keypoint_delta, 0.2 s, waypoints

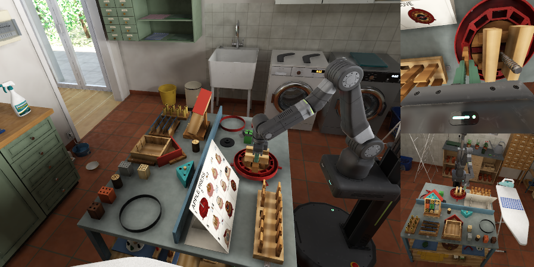R 259 829 892, 0 100 0, 25 0 97, 7. Base. Camera 979, -2 59 81, 100 4 0

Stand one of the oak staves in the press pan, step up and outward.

R500502500502499507499500494
